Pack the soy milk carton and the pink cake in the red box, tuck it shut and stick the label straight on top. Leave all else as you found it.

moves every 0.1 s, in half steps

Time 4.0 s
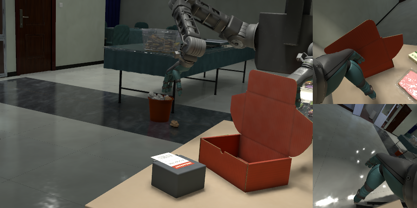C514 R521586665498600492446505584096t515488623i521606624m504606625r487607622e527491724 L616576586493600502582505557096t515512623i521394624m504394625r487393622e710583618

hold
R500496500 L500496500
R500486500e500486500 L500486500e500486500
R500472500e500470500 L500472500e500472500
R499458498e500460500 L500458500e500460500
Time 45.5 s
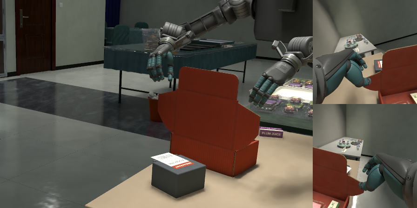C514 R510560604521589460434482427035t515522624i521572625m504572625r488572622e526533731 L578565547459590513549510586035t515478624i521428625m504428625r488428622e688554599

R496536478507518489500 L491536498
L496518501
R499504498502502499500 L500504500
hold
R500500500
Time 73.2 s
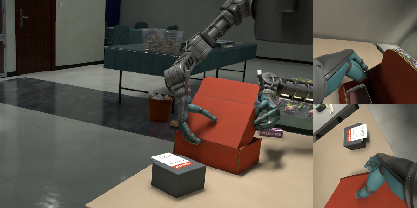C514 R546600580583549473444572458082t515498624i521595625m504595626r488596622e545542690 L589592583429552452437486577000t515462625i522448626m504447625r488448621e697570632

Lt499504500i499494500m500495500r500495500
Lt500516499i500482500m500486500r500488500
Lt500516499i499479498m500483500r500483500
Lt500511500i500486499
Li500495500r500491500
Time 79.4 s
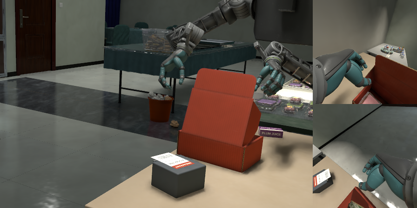C514 R520567620518578440407533514035t515522624i521571625m503572625r488573622e527534735 L595565597442571462458514590036t515479625i521428626m504428625r488428621e696571635

R576502524501522510500e514520490 L513512465530482518500
R579510512500520508500 L507514460528482519500
R570516504500516506500 L503520460528480517500
R551526497499510504500 L495530462525482515500e486502496
R531530493499506502500 L490536467520486513500e493498475
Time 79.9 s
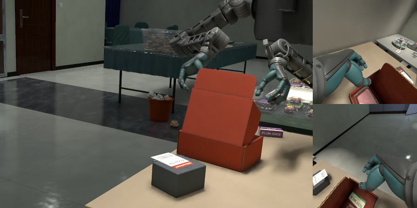C514 R537570623503578438408526529035t515522624i521572625m503572625r488573622e532541730 L595570588436571470444483581036t515479625i521428626m504428625r488428621e693571639

R515520494 L494526479512492507500e500498477
hold
hold
R500500500 L500500500
R501504498 L499502498
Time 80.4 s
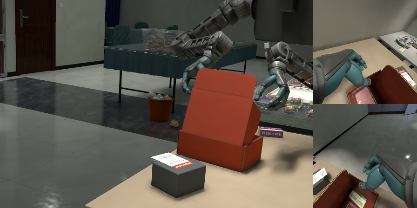C514 R539573623502578437408526530035t515522624i521572625m503572625r488573622e533543729 L595573585435570472442477578036t515479625i521428626m504428625r488428621e693571636

R500518494500502500500 L495518497e508498485
R500532492 L491534498501500502500e511494474
R500536487499502498500 L488538495501498502500e508496479
R502534485499502498500t500504500i500496500m501496500r500494500 L485534492t500494500i500506500m500504500r500504500
R499528484 L481530493
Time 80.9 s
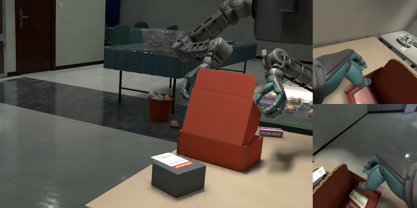C514 R539580620501578437409527531034t515522624i521571625m504571625r488572622e535545727 L592580584434570471441477577034t515478625i521429626m504429625r488428621e694570632

R501524483i500496500m500496500r500494500 L481524493t500494500i500506500m500504500r500504500
R501514489t500503500i500496500m500496500r500494500 L488512495t500495500i500506500m500504500r500504500
R501504496500502500500t500503500i500496500m500496500r500494500 L495504497501498502500t500495500i500506500m500504500r500504500
R499500498497510497500t500503500i500496500m500496500r500494500 L498500501503492503500t500496500i500506500m500504501r500504500e495498489
R499500498496518493500t500503500i500496500m500496500r500494499 L496502501506484507500t500495500i500506500m500504501r500504500e488496481
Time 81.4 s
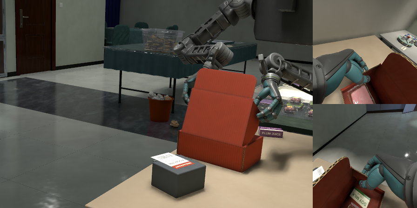C514 R539583618500577437410528534021t515528624i521564625m504565625r488562622e537547725 L590584583434569470440475576017t515469625i521439626m504435625r488435621e692570632

R501500498493522492500t500504500i500496500m500496500r500494500 L496500499506480507500t500495500i500506500m500505500r500504500
R503500495494522493500i500496500m500496500r500499500 L495500497506480507500t500495500i500506500m500506500r500504500
R500500494494520493500t500504500i500495500m500496500 L489500497507482508500t500495499i500501499m500506499r500504500
R496500487495518491500t500504500i500495500m500496500r500501499e509506481 L483500491505486509500t500495500m500506500r500499500
R492500481496514493500t500504500i500495500m500496500e504502480 L478500483504494507500t500495500m500501500
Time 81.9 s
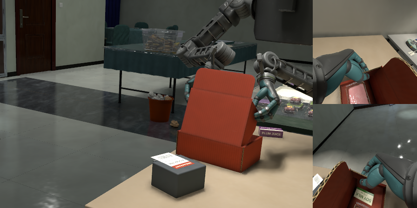C514 R539583616494574433420536548010t516533624i521558625m504559625r488560622e540550721 L587584582435566463430467564004t515462624i521444625m504442626r488439621e686570633

R491500478496508495500t499504500i500495500m500501500 L477500478504500505500
R491500478497504497500t499504500i500495500m500501500 L477500478503504503500t501488495i499507498m500505497r500501500
R489500478497502497500t500504500i500499500 L475500478501506504500t503476488i499515494m501511495r500503499
R489500478497500497500t500504500 L475500480501508502500t505467480i499522490m501515493r500505498e490494480
R491502482498498499500t500504500i500500499 L478500483501510502500m501515493r500504499
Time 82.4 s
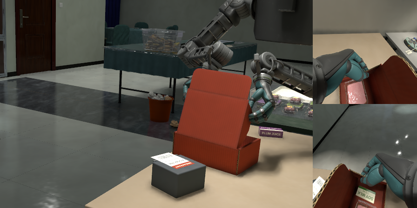C514 R536583611494573432423540550004t515538624i521556626m504559625r488560621e541550717 L581584576432565466433464565000t515458623i521445625m505441626r488440621e681569630

R497506488495498504500t500501500i500497499 L486504489495506504500t504469482
R502512499492498507500t501513495i499488496m500496498r500499500 L496512499491502505500r500502500
R505518509491492511500t503526487i499479491m500491496r500497499 L504516505486504502500t505468482r500503499
R501520512491486513500t505535480i498474487m501489495r500495498 L508518506483508499500
R503524516490484515500i500474487 L513522509479508500500
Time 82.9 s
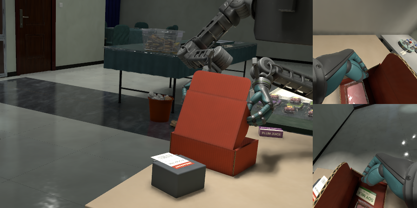C514 R535585610492568427418537544000t513541623i517555625m504558624r488557621e541551721 L580586575431562463436471571000t514458623i518445624m505443625r487442620e684569629

R506530519489484518500 L516526512475508501500
R511530522489482518500i499475488e515514552 L519528515475506501500
R510528520488482516500e524520551 L517528514477506500500e533504511
R508520512492488509500e517514537 L511520507485504500500e520504513
R502510508
